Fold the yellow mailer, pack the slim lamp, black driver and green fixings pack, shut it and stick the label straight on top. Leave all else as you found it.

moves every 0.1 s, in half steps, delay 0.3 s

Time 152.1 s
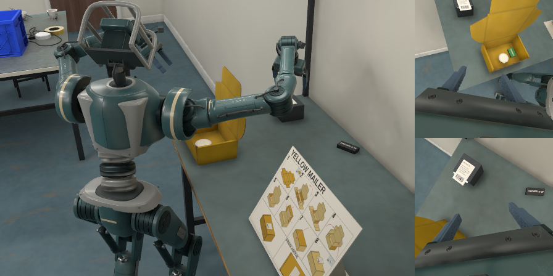C531 R574708697514590542590507456107e548680604 L446703735558580485475500403077e343680725

R587568485508514492500
R586566473506514492500
R586566465506512492500
R587566460506512492500
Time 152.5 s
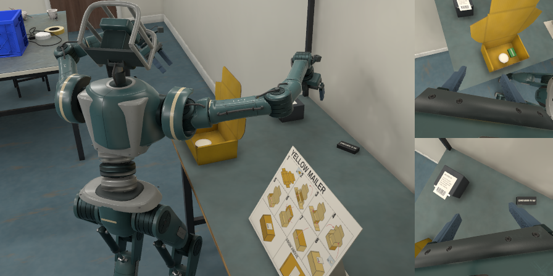C531 R593722697523587545586504448107e549682605 L446703735558580485475500403077e343680725

R586568458506512492500
R584566459506512490500
R584566459508512490500
R584566459508512492500
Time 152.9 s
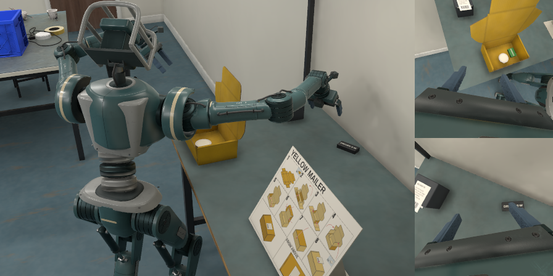C531 R611736690531583546581502441107e549687604 L446703735558580485475500403077e343680725

R580562460506512492500
R551538474503508495500
R518514491501504498500
hold
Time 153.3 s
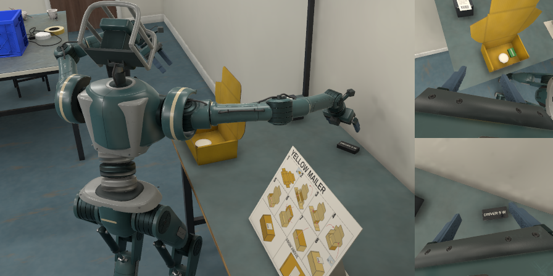C531 R629750681540579547575501434107e550691607 L446703735558580485475500403077e343680725

hold
R496532501500502500497
R492564502500504500500
R492582502498504501497
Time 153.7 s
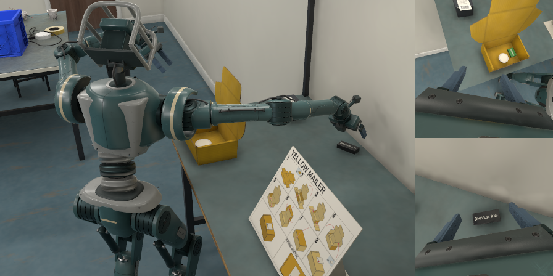C531 R633753679543578546574500432107e550694611 L446703735558580485475500403077e343680725

R496576501500504500500
R498552501500502500497
R499526498
R500508500500500500497
